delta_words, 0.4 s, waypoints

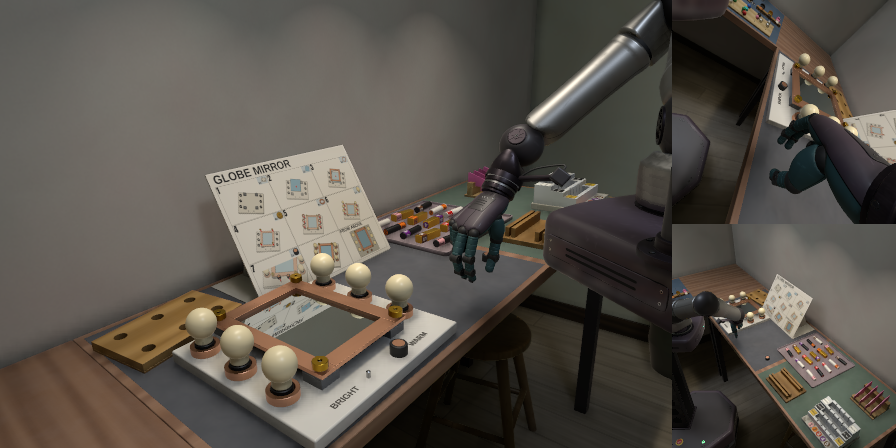R 238 355 794, -1 100 0, -85 -1 -53, 39, tips 15 20 125, 24 74 126, 7 74 126, -10 40 66, -21 39 59. Base. Camera 436, -2 31 95, 100 6 0

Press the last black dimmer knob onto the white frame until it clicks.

R right 69 down 13 away 140 cw 28 open 1t500500500i500500500m500500500r500500499l500500500 B500500500
